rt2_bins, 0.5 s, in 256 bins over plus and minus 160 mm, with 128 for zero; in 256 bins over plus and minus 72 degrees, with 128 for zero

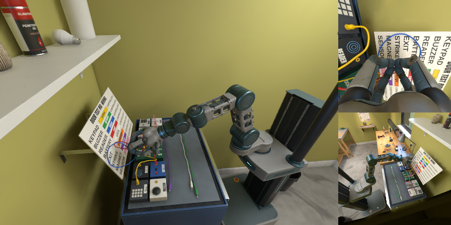R 828 26 1141, 86 -13 -50, 24 -76 61, 6, tips 0 -13 156, 13 0 157, 0 13 157, -13 0 156. Base. Camera 771 561 1676, -19 -81 -55, -97 23 -1

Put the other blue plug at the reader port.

0 130 120 84 128 128 128 255 128 128 128 128 128 128 128 128 128 128 128 128 128 128 128
